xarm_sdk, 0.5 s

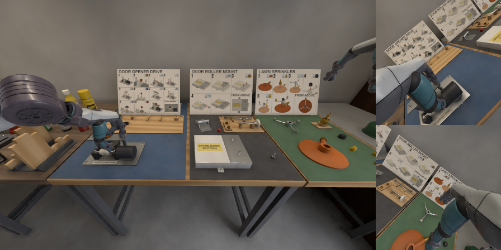R 683 -629 304, 0 0 -100, 100 0 0, 119, tips 21 -14 152, 30 130 154, 6 130 155. L 652 244 105, 5 0 -100, -95 31 -5, 30, tips 21 -24 153, 22 -95 154, 9 -54 92. Base. Head -5 34. Camera 265 -7 430, 82 -6 -57, -8 -100 0
right.set_servo_cartesian([683.0, -629.4, 304.0, -180.0, 0.0, 90.0])
right.set_gripper_position(850)
right.move_thumb(21.4, -13.6, 151.9)
right.move_index(29.9, 129.6, 153.6)
right.move_middle(5.8, 130.3, 154.5)
left.set_servo_cartesian([652.4, 244.1, 104.6, -177.3, 0.6, -108.2])
left.set_gripper_position(217)
left.move_thumb(21.3, -23.7, 153.1)
left.move_index(21.9, -94.8, 154.4)
left.move_middle(8.9, -54.3, 92.3)
base.move(0.0, 0.0, 0.0)
head.move(-4.5, 34.5)

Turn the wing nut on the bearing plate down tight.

right.set_servo_cartesian([683.1, -628.8, 304.2, -180.0, 0.0, 90.0])
right.move_thumb(21.2, -13.5, 151.9)
right.move_middle(5.7, 130.2, 154.5)
left.set_servo_cartesian([671.1, 270.1, 104.4, -177.5, 0.5, -108.1])
left.set_gripper_position(201)
left.move_thumb(21.1, -23.1, 153.2)
left.move_index(21.9, -89.9, 154.1)
left.move_middle(8.9, -54.3, 92.8)
base.move(0.0, 0.2, 0.0)
head.move(-4.7, 34.4)
